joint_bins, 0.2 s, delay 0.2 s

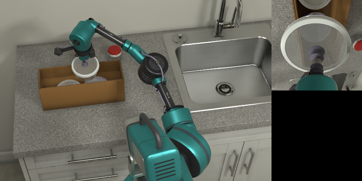R joints 141 35 -95 48 -92 105 -48, 574 -276 205, 14 -15 -98, 84 -51 20, 0. Torso joints 392. Camera -336 626 1427, 40 -55 -73, -81 -59 0

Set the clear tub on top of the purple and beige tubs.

127 123 128 118 127 126 122 0 128
